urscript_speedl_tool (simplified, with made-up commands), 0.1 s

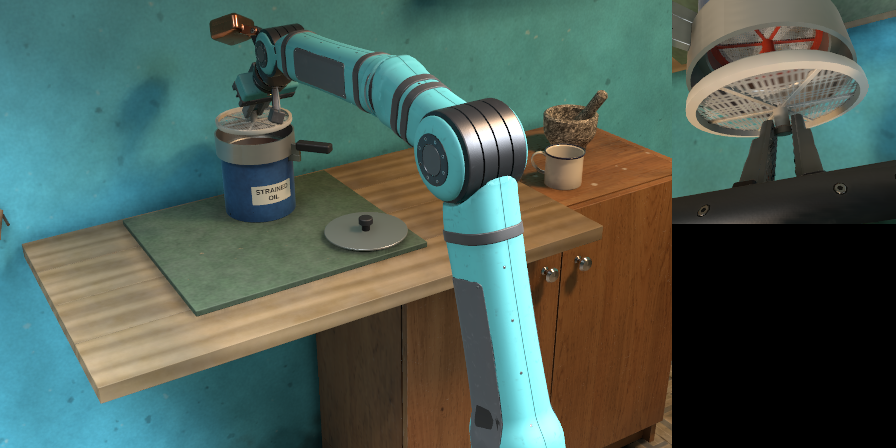R -186 598 1729, -35 70 62, -88 0 -48, 16. Base. Camera 827, -2 44 90, 100 4 0

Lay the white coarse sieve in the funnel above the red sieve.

speedl(in_tool([0.000, 0.000, 0.000, 0.00, 0.00, 0.00]), a=5)
rq_move(255)
set_base([0.000, 0.000, 0.00])
